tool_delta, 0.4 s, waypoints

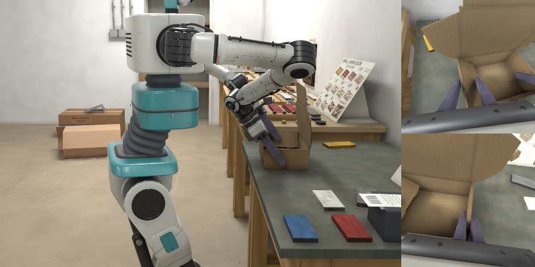R 274 415 1339, 62 79 -4, -7 0 -100, 9. L 297 384 1545, 59 77 -25, -20 -16 -97, 45. Base. Camera 1225, 0 23 97, 100 0 0

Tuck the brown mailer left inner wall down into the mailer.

R508500489499500501515 L482493527523500500482 B500500500
